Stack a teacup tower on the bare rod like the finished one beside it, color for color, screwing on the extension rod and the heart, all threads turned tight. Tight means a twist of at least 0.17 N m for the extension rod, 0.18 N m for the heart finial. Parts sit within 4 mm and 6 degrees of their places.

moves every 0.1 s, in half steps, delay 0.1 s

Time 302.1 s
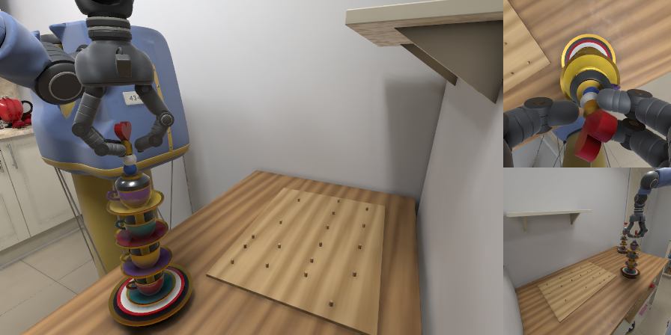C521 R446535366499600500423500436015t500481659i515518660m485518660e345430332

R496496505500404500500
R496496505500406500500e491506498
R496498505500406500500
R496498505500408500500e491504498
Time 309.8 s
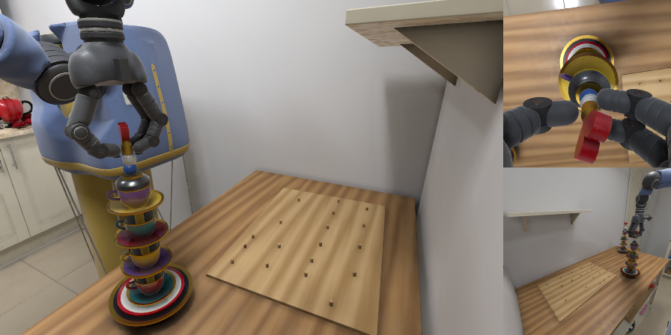C521 R445536365500600501547499588015t500480659i515518660m485518660e343435329

R503496502500406500500
R503496502498406499500e500500500
R502498504498406499500
R502498504498406499500e500498503
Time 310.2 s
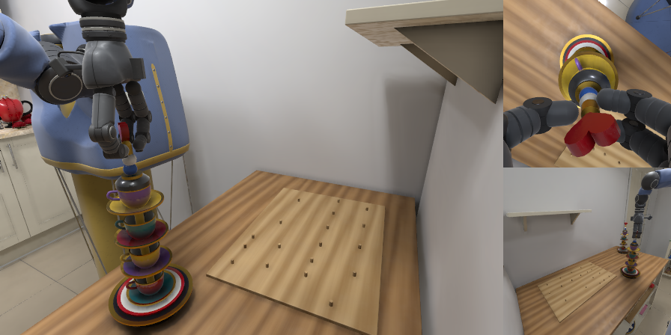C521 R446536365500600501479499598015t500480659i515518660m485518660e344434329

R502498504500406500500
R503496505500404500500e500498500
R502496507498402499500
R502496507498402499500e499498502
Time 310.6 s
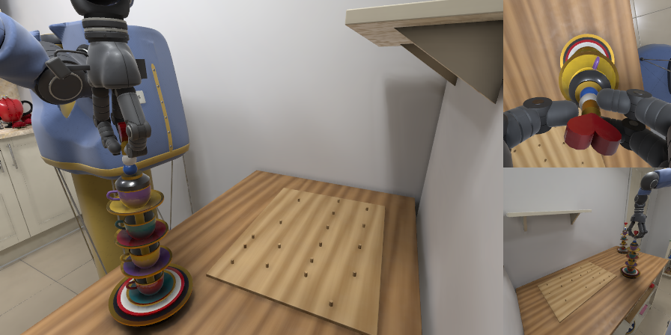C521 R446536365499600501420499559015t500480659i515518660m485518660e345433330

R499498507500402500500
R499496507500402500500e496500502
R499496507500402500500
R499496507498402499500e494500501
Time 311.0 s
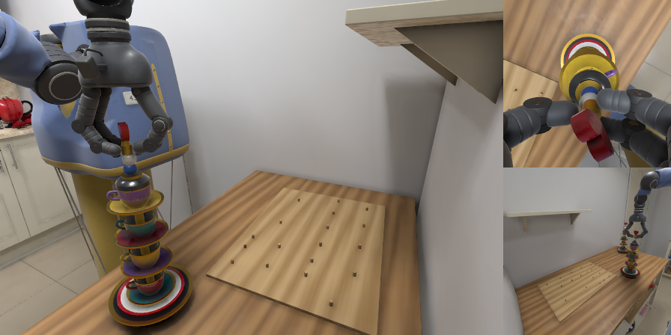C521 R446536366499600500401499490015t500480659i515518660m485518660e345431331

R498498506500402500500
R496498505500402500500e493502499
R496498505500404500500
R495498506500404500500e491504498
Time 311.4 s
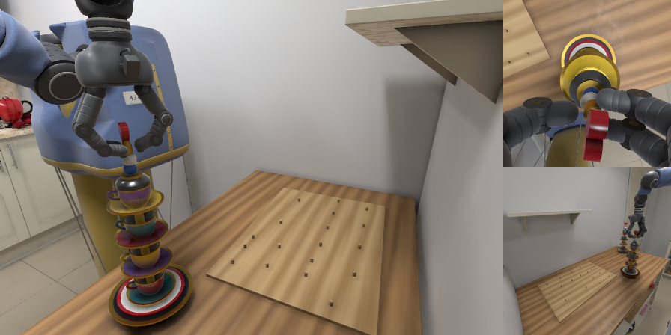C521 R446536366499600500433500426015t500480659i515518660m485518660e345430332

R495498506500406500500e490502500
R496496505500406500500e487504497
R498496503500406497500e487506500
R498498503501418498500
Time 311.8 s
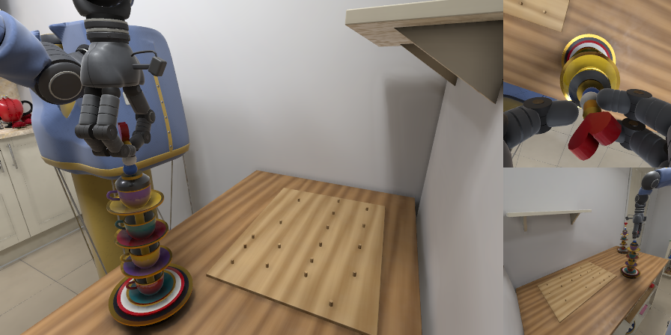C521 R445536367500600500498500400015t500480659i515518660m485518660e344430332

R498498503500434500500t500502500i500497500m500497500
R498498503500460500500t500505500i500495500m500495500
Ri500495500m500495500
R500496503500498500500t500504500i500495500m500498500
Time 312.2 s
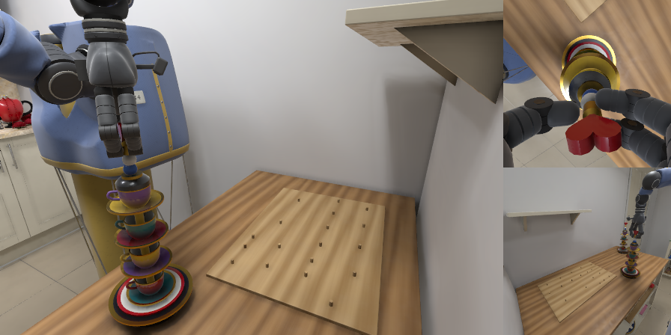C521 R445536367500600501538500408010t500483659i515515660m485515660e343430332

Rt500504500i500500499m500501500
Rt500500499i500498499m500498499
Rt500504496i500495497m500494497
Rt500509493i500491495m500489494
Rt500511493i500490495m500488494
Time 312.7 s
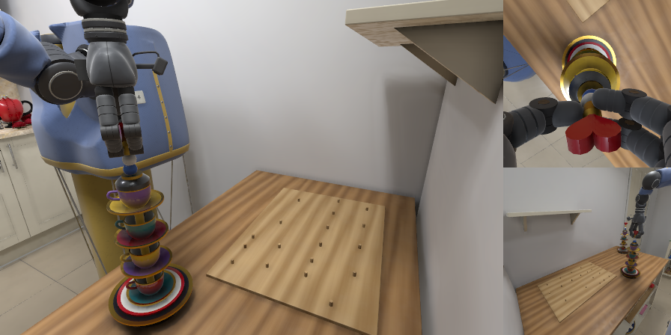C521 R445536367500600501538501408005t500486658i515512660m485514660e343430332

Rt500511494m500488494
hold
Rt500511494i500494498m500487494
R499496504
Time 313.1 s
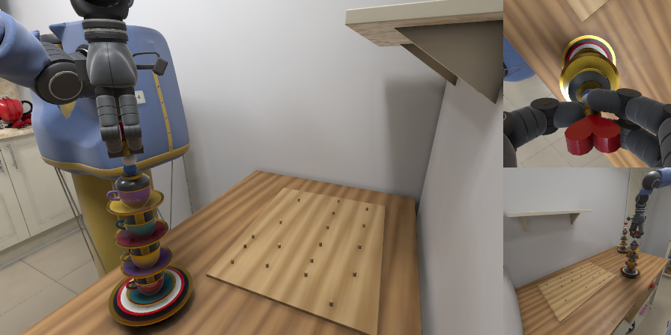C521 R445536367500600500538500408002t500487657i515509658m485514660e343430332

R499496504500502500500
R499496504500520500500m500486492
R502496504500544500500e497504498
R502496504500568500500
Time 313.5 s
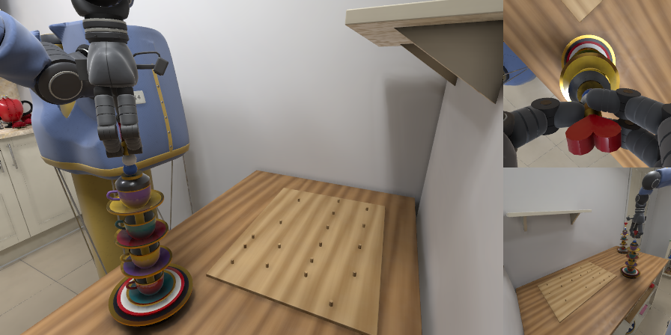C521 R445536367500600500523500403000t500488657i515508659m485513660e344430332

R502496504500584500500t500511494m500486493e497508495
R503496502500592500500
R502496501500594500500e497508495
R502496501500596500500
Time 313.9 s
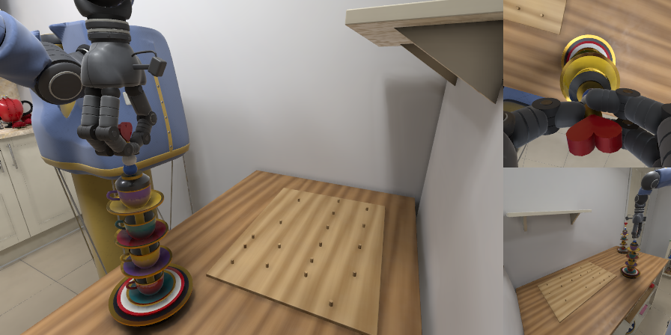C521 R446536367500600500458500409000t500488658i515508659m485512660e345430332

R500496503500596500500e497510495
R500496503500598500500
R500496503500598500500e495510493
R499496502500598500500
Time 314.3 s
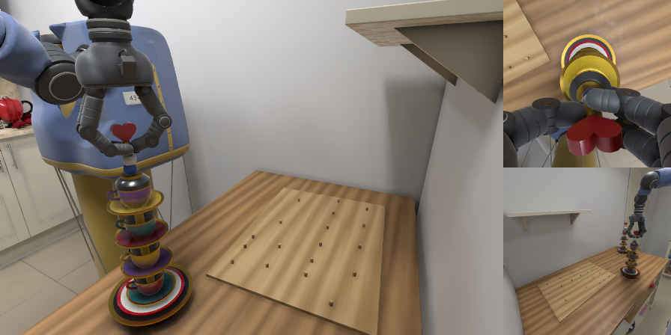C521 R446536366499600500405500469000t500488658i515508659m485512661e345431331

R499496502500598500500e494510495
R499496502500598500500
R498496503500598500500e494510495
R498496503500598500500
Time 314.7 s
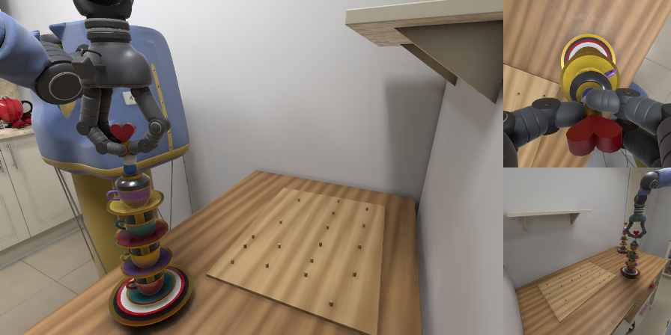C521 R446536365499600501405499532000t500488658i515508659m485512661e345432330

R498496503499598502500t500511493i500495498m500486491e495512493
R498496503499598502500e494510495
R498496503498596499500
R496496505498596499500e489512494
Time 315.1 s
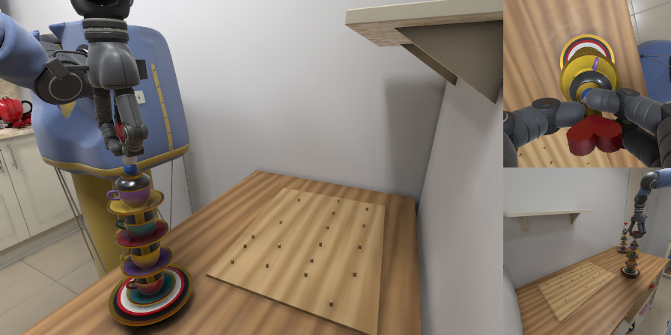C521 R446536365500600501451499587000t500488658i515508659m485512661e344434330

R496496505500594500500
R496496505502594501500e492510497
R496496505500594500500
R498496506499594502500e495508496
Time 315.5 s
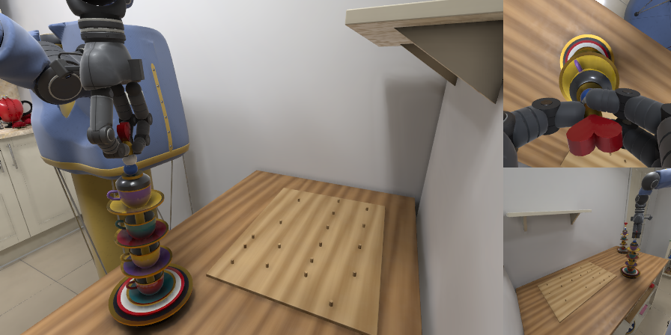C521 R445536364500600501519499598000t500488658i515508659m485512660e343435329

R497496508499594502500
R498496509500594500500i500496499e495510496
R499496507500594500500e494510495
R499496507500594500500e495508496
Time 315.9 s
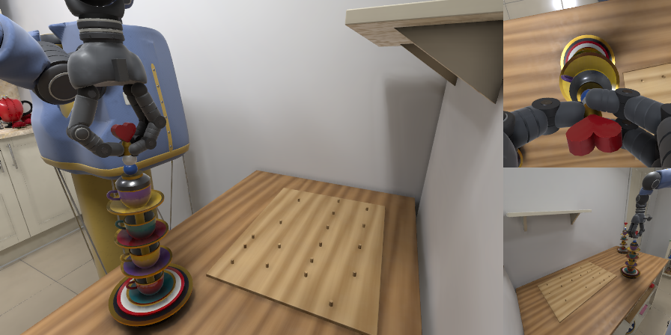C521 R444536365500600501579499562000t500488658i515508659m485512660e343436329

R499496507500594500500
R501496508500594500500e497508498
R501496508502594501500
R501496508502594501500e500506497
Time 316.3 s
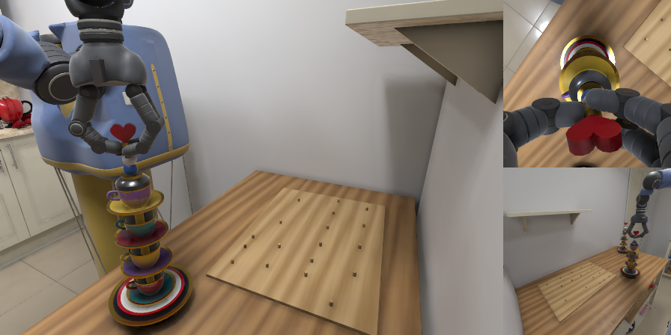C521 R444536366500600501600500496000t500488658i515508659m485512660e343437328

R502496507500590500500
R502496507499578502500e500504497
R501496506500558500500
R502496504500530500500
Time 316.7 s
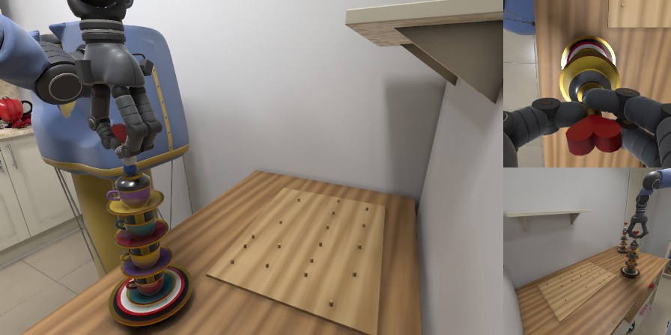C521 R444536366500600500582500442000t500488658i515508659m485512660e343437328

Rt500508496i500498500m500490494
Rt500502499i500499500m500497499
Rt500499500i500501500m500501500
Rt500498500i500503500m500502500
Rt500497499i500504499m500503499
Rt500495500i500508500m500505499
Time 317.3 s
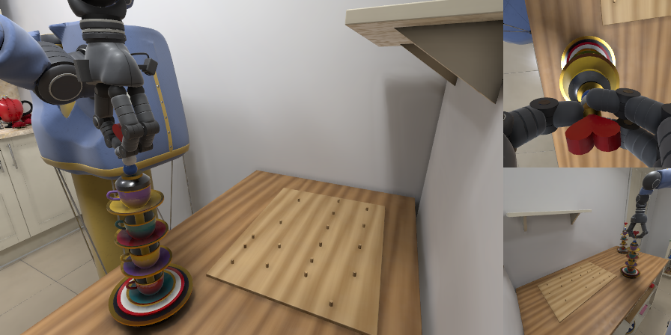C521 R444536366500600501579500439004t500485658i515509659m485514661e344437328

Rt500488500i500513500m500512499
Rt500491501i500516501m500512500
Rt500495500i500511501m500507500
Ri500504501m500501500
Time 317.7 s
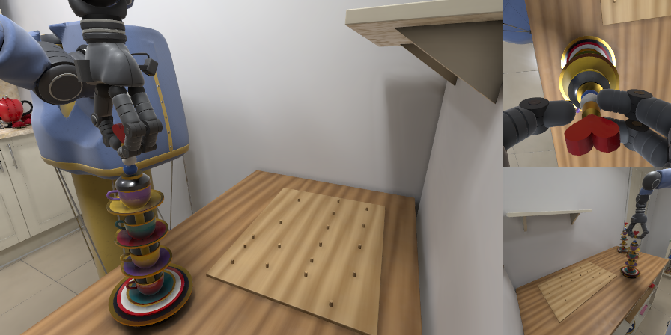C521 R445536366500600501579500439027t500475659i515523659m485525660e344437328

Ri500499500m500498500
Ri500498500
R499498504500494500500
R498498503500472500500m500499500e493502499
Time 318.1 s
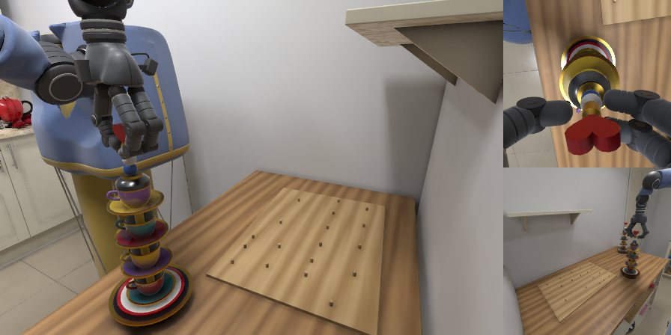C521 R445536366500600501581500441027t500475658i515524660m485524660e344437328

R499496502498448499500
R499496502498426499500
R497498500500412500500e494506498
R498498499500406500500
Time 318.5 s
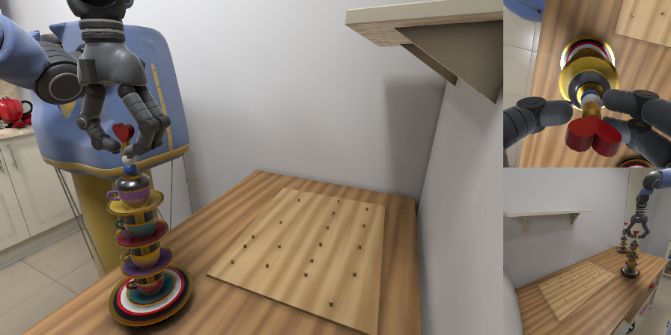C521 R444536366500600501599500488026t500475658i515524660m485524660e343437328

R500496500500406500500e494502501
R500498500500406500500
R502496501498404499500e496504499
R502498501498404499500
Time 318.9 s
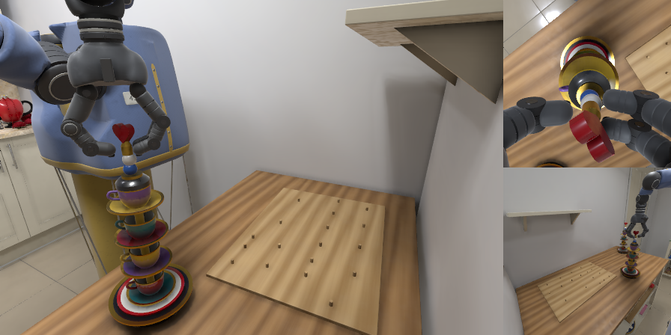C521 R444536365500600501583499556026t500475658i515524660m485524660e343436328

R502498501498406499500e499500502
R502498501500406500500
R503496502500404500500e500500500
R503498502498404499500
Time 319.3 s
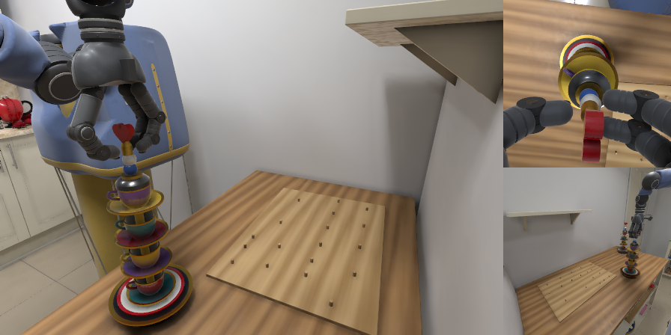C521 R445536365500600501517499599026t500475658i515524660m485524660e343435329

R503496502498406499500e499498502
R502498504500406500500
R502496504500406500500e502498501
R502498504498404499500
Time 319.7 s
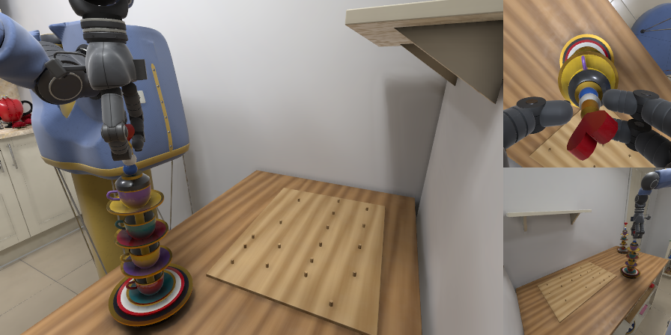C521 R446536365500600501456499590026t500475658i515524660m485524660e344434330

R503496505498404499500e499498502
R502498507498406499500
R502496507500406500500e499498502
R501496506500404500500
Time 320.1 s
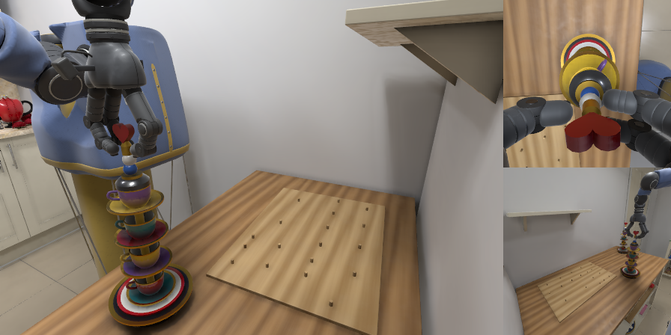C521 R446536365499600501408499539026t500475658i515524660m485524660e345432330

R499496507498404499500e496498502
R499498507498406499500
R498496506500406500500e496500499
R498498506500406500500
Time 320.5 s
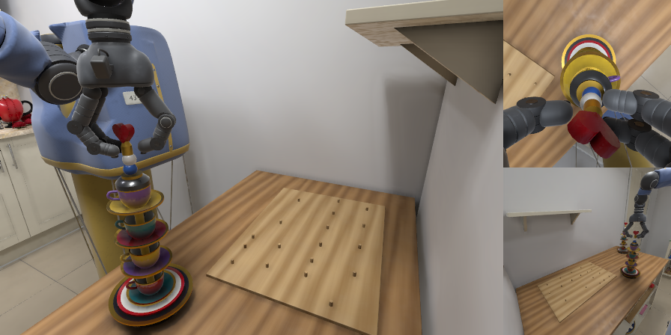C521 R446536366499600500405500469026t500475658i515524660m485524660e345431331

R498498506500404500500e493502499
R495498506500406500500
R496496505500420500500e490504500
R496496505500438500500
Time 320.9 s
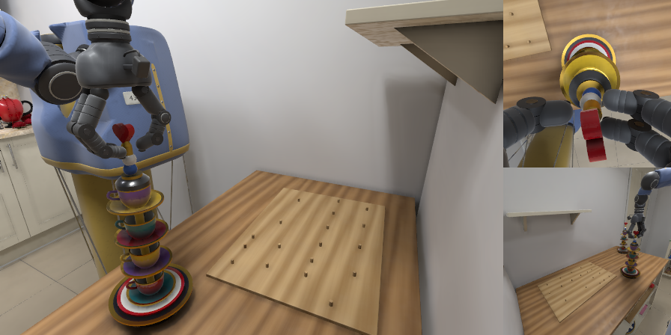C521 R446536367500600500445500416026t500475658i515524660m485524660e345430332

R498484503500466500500
R498468499498488499500
R495462496
R495466496t500503500i500497500m500497500e482494506
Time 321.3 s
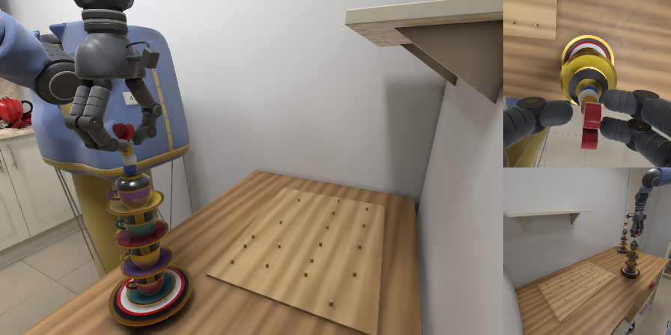C521 R445531366500600500459500409026t500475658i515524660m485524660e342429333

R498478499t500504500i500495500m500495500e489496504
Rt500504500m500495500e496500499
Rt500504500i500495500m500495500
Ri500495500m500495500
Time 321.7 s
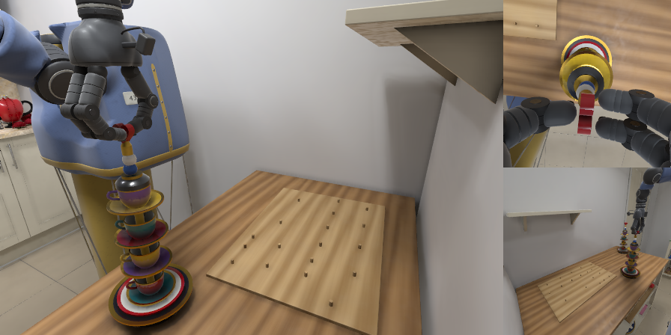C521 R445529365500600500459500409017t500479658i515519660m485518660e342428334

Rt500503500i500495500m500495500
Rt500503500i500495500m500495500
Rt500504500i500495500m500495500
Rt500499500i500501500m500495500
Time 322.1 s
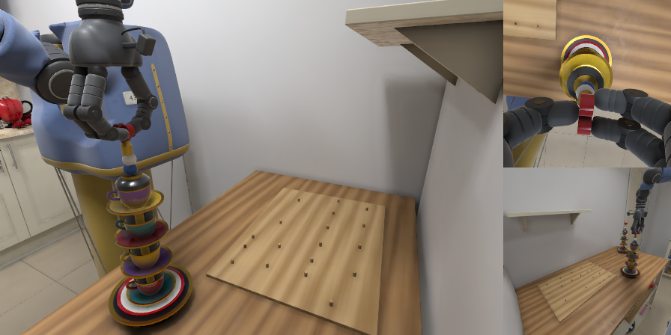C521 R445529365500600500459500409009t500482659i515514660m485513661e342428334

Rt500503498i500497498m500497498
Rt500508495i500493496m500494496
Rt500513492i500489494m500491494
Rt500512493
Rt500512493i500490495m500490495
hold
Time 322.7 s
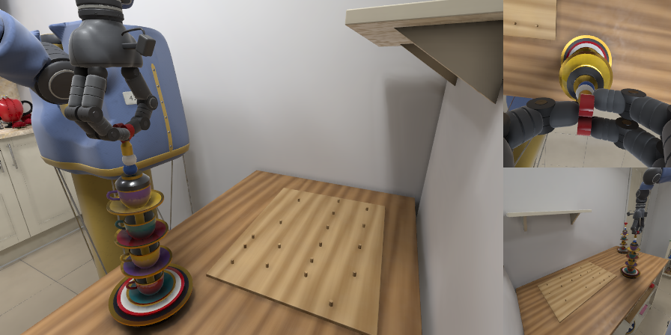C521 R445529365500600500459500409006t500483658i515513659m485512660e342428334

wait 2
R499496504500522500500
R499496504500548500500
R499496504500572500500e494510495
R498496506500586500500
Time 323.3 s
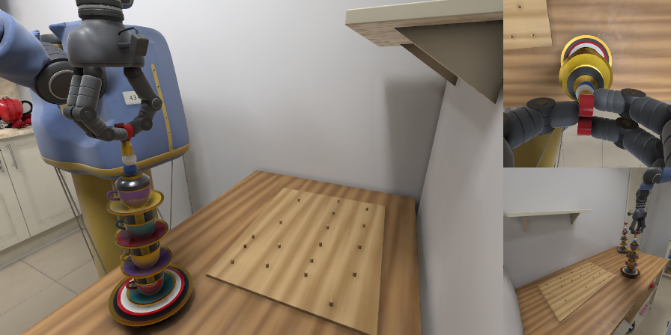C521 R445529365500600500432500427006t500483658i515513659m485512660e342429333

R498496506500592500500e494508495
R498496506500594500500
R498496506500596500500e494508495
R498496506500596500500
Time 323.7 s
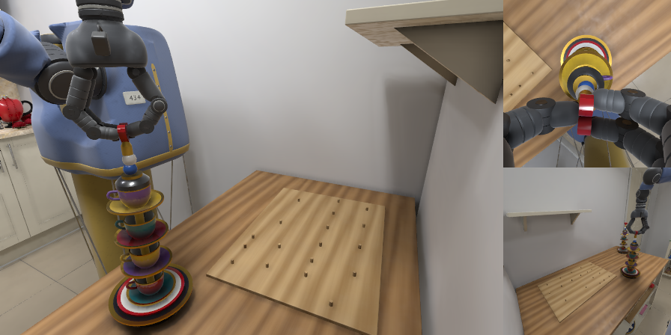C521 R445529365499600500401499488006t500483658i515512659m485512660e342429333

R499496507500594500500e495510493
R499496507500594500500
R499496507500594500500e497510495
R501496506500594500500
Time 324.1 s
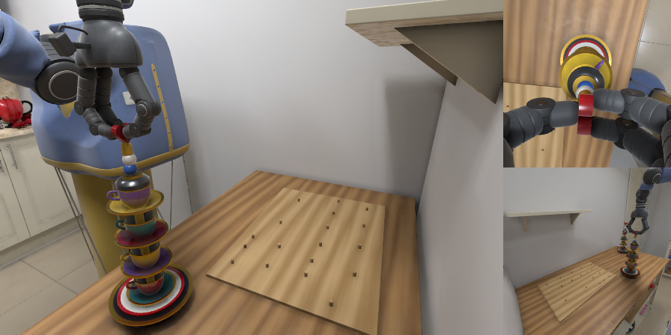C521 R445529366499600501417499555006t500483658i515512659m485512660e342430332

R501496506500594500500e497508495
R501496506500594500500
R501496506500594500500e495508496
R501496506500596500500
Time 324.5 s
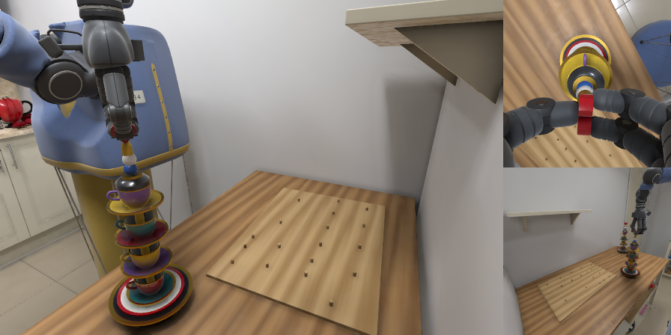C521 R445529366500600501473499596006t500483658i515512659m485512660e342431332

R501496506500596500500e498510496
R501496506500594500500
R501496506499594502500e498506496
R502496504499594502500
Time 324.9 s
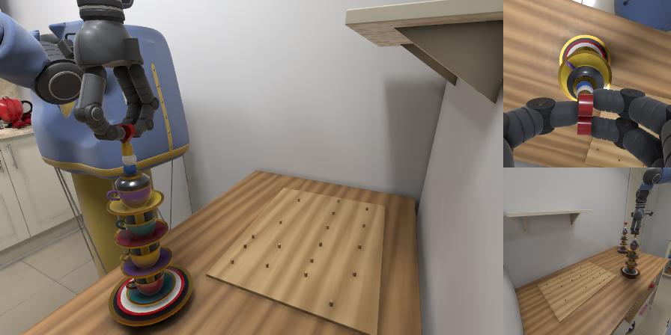C521 R445529366500600501542499591006t500483658i515512659m485512660e343432331

R502496504500594500500e497510495
R500496503500596500500
R500496503500596500500e497510495
R500496503500596500500i500491496m500489494
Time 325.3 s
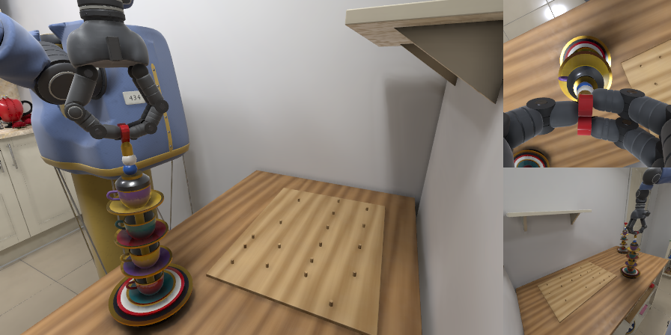C521 R446529366500600501591499541006t500483658i515512659m485512660e343433330

R500496503500592500500e495508496
R500496503500578500500
R499496504499560502500
R499498504500534500500
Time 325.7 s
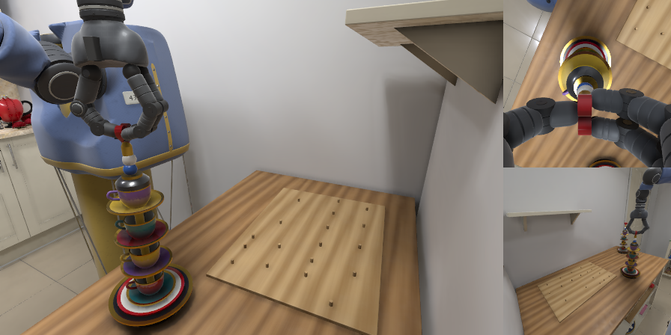C521 R446529365500600500599500484006t500483658i515511659m485513660e343433330

R499498504500512500500
R499496504
hold
Rt500509495i500494497m500490495
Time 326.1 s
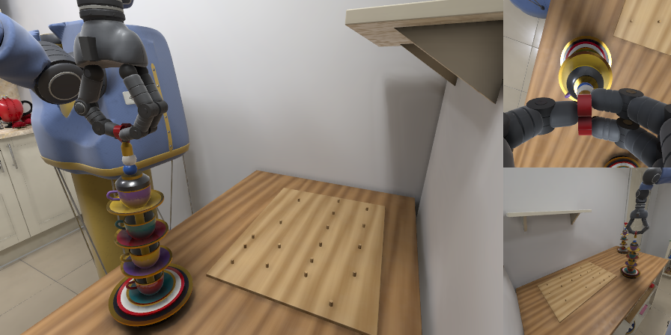C521 R446529365500600501598500479006t500483658i515511660m485513660e343434330

Rt500503498i500498499m500497498
Rt500499500i500501500m500501500
Rt500498500i500502500m500502500
Rt500497500i500503500m500503500
Rt500496500i500504500m500504500
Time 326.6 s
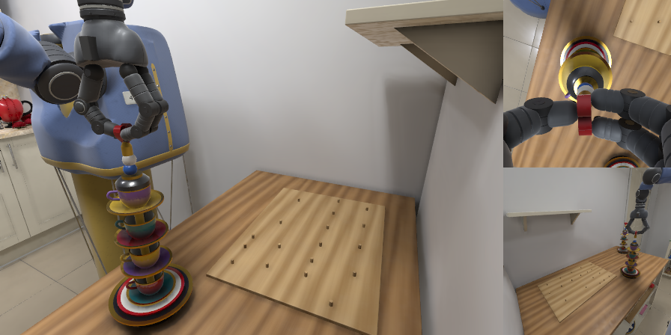C521 R446529366500600501598500479012t500480658i515513660m485515660e343434330

Rt500491500i500511500m500510500
Rt500494500i500510500m500508500
Rt500497500
hold
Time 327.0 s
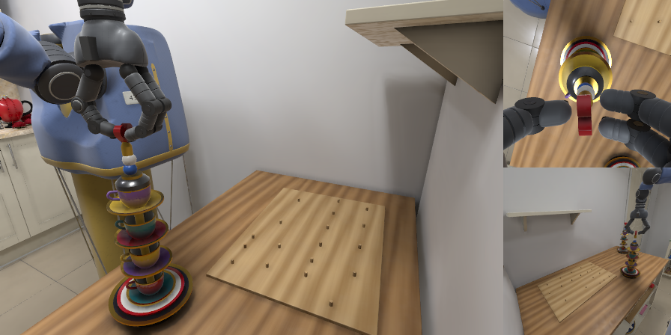C521 R446529366500600501598500479028t500473658i515523660m485524660e343434330

hold
Ri500501500
R499494504
R499478504
R502460504e491486511
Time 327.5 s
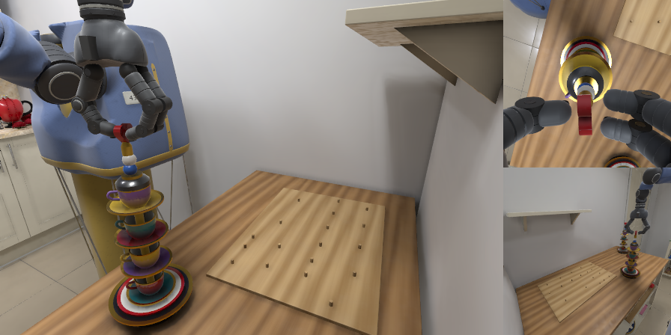C521 R446527366500600501598500479029t500474658i515525660m485524660e343433330

R507440508e495472519
R516428515e506464522
R537432527e530456523
R556446539t500496500i500504500m500504500e550450527
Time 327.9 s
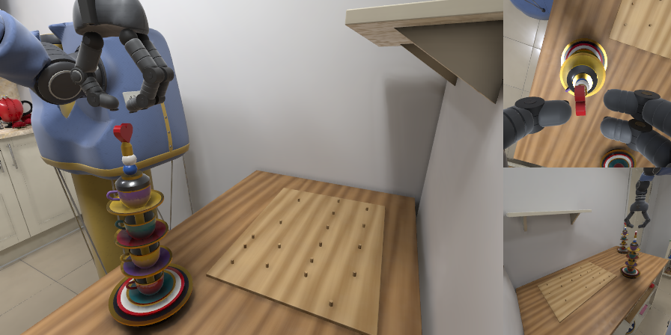C521 R450514368501600500598499479029t500474658i515525660m485524660e346424336

R565462543t500489502i500512504m500513503e556438539
R562476541t500487508i500515509m500515509e550444539
R548484533t500489508m500512508e540466524
R531488522
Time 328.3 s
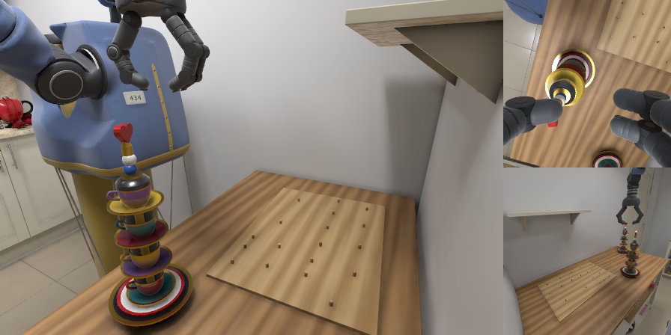C521 R463508376499600500598501479056t500461665i515539668m485539668e358412344

R514492511t500497502
R502498507
R499498504t500499501
Rt500501499
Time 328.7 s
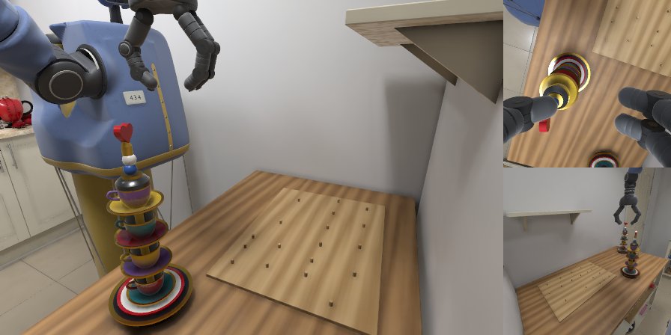C521 R465508377500600501598500479060t500458668i515540669m485541669e360411344

Rt500501500
Rt500500499
Rt500499500
hold
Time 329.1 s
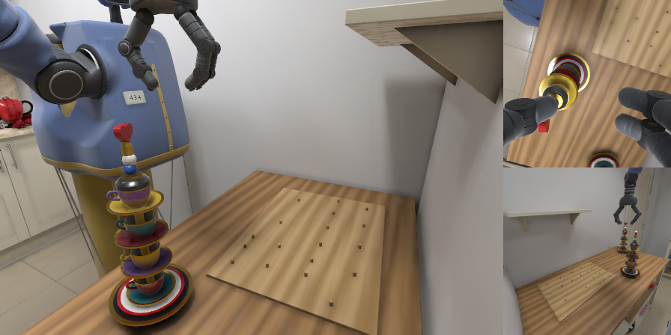C521 R465508377500600501598500479060t500458667i515540669m485541669e360411344

hold
hold
hold
hold
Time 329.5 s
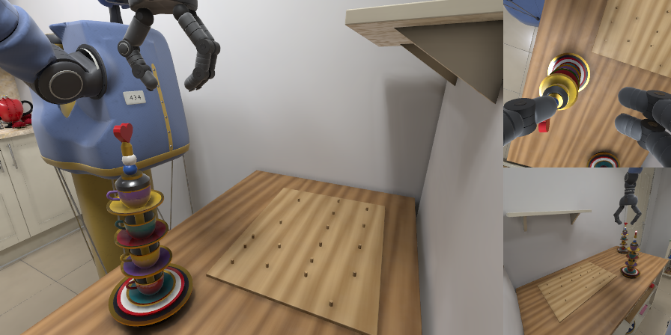C521 R465508377500600501598500479060t500458667i515540669m485541669e360411344

hold
hold
hold
hold
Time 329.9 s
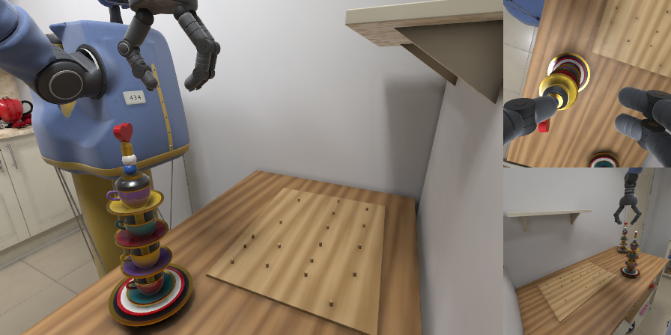C521 R465508377500600501598500479060t500458667i515540669m485541669e360411344

done
